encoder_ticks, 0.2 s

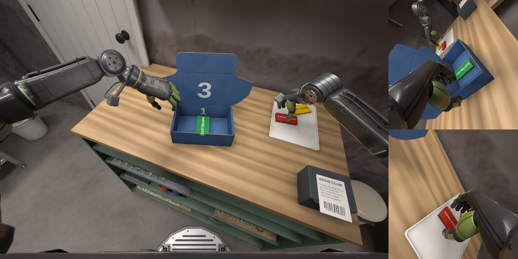R joints 50 56 -47 94 44 -70 23, 566 -371 83, 0 -20 -98, 100 6 -1, 55, tips 15 12 124, 21 82 125, 4 82 126, -13 83 121, -27 84 110. L joints 84 42 -87 87 114 -54 -65, 534 102 140, 24 -11 -97, 9 99 -9, 40, tips 14 -19 124, 21 -74 125, 4 -74 125, -13 -75 122, -27 -77 109. Torso joints 458. Base. Head 0 52. Camera 99 -1 560, 62 0 -79, 0 -100 0
2614,2682,1513,3114,2552,1255,2314,55,15,12,124,21,82,125,4,82,126,-13,83,121,-27,84,110,3005,2529,1059,3040,3350,1436,1313,40,14,-19,124,21,-74,125,4,-74,125,-13,-75,122,-27,-77,109,458,0,0,2048,2047,2636

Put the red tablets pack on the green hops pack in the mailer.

2630,2659,1494,3058,2496,1239,2399,56,15,11,124,21,82,125,4,82,125,-13,83,121,-27,84,110,3005,2529,1059,3040,3350,1437,1312,40,15,-19,124,21,-74,125,4,-74,125,-13,-75,122,-27,-77,109,458,0,0,2048,2048,2635
